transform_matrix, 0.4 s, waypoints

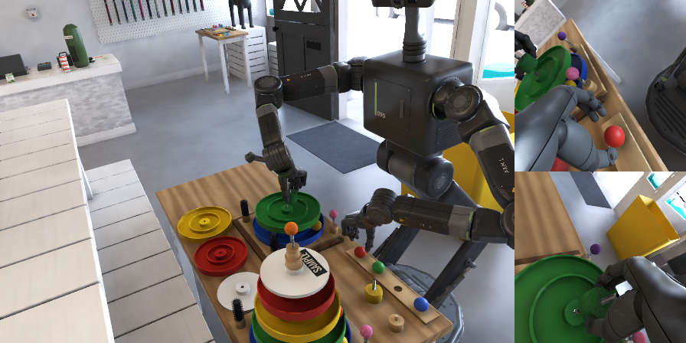R 385 -112 141, 0 0 -100, -78 -62 -1, 35, tips 15 20 124, 23 71 126, 6 70 125, -10 43 56, -22 42 51. L 282 128 62, 0 0 -100, 2 100 0, 47, tips 15 -16 124, 24 -78 125, 6 -78 125, -10 -40 66, -21 -39 59. Base. Camera 890 879 845, -33 -81 -48, -90 42 -10
right matrix: 0.623 -0.782 0.004 0.385 -0.782 -0.623 0.004 -0.112 0.000 -0.006 -1.000 0.141; gripper: 0.035; thumb: 0.015 0.020 0.124; index: 0.023 0.071 0.126; middle: 0.006 0.070 0.125; ring: -0.010 0.043 0.056; little: -0.022 0.042 0.051
left matrix: -1.000 0.025 0.001 0.282 0.025 1.000 -0.002 0.128 -0.001 -0.002 -1.000 0.062; gripper: 0.047; thumb: 0.015 -0.016 0.124; index: 0.024 -0.078 0.125; middle: 0.006 -0.078 0.125; ring: -0.010 -0.040 0.066; little: -0.021 -0.039 0.059
base: 0.000 0.000 0.000

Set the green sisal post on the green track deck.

right matrix: 0.623 -0.782 0.004 0.393 -0.782 -0.623 0.004 -0.113 0.000 -0.006 -1.000 0.139; gripper: 0.021; thumb: 0.017 0.049 0.116; index: 0.022 0.056 0.122; middle: 0.006 0.057 0.121; little: -0.021 0.042 0.051
left little: -0.021 -0.040 0.059
